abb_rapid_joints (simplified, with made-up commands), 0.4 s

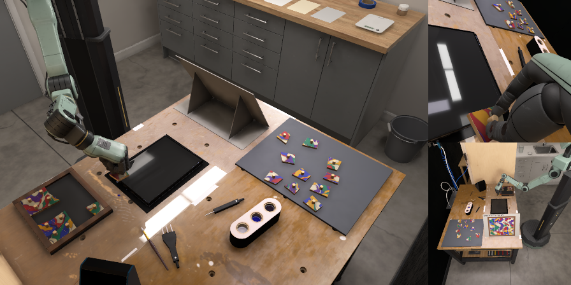R joints -34 37 75 35 -96 -60, 537 454 126, 0 1 -100, -23 97 1, 1, tips 20 39 149, 22 67 150, 8 53 86, -13 49 77. Torso joints 705. Base. Camera 1246 952 1027, -70 -16 -69, -22 98 0
MoveAbsJ [-33.8,37.4,75.0,34.9,-95.9,-60.4], v10, fine, tool0;
g_MoveTo 1.4;
Set_thumb [19.6,39.4,148.6];
Set_index [21.7,67.1,150.4];
Set_middle [7.9,52.6,86.2];
Set_ring [-13.2,49.3,76.7];
Set_torso [705.0];
Set_base [0.0,0.0,0.0];

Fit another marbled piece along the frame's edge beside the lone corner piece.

MoveAbsJ [-24.4,37.9,69.3,36.2,-96.0,-69.2], v300, fine, tool0;
g_MoveTo 0.0;
Set_thumb [19.8,41.7,148.0];
Set_index [22.7,64.4,149.1];
Set_middle [7.9,52.6,86.0];
Set_ring [-13.1,49.3,76.7];
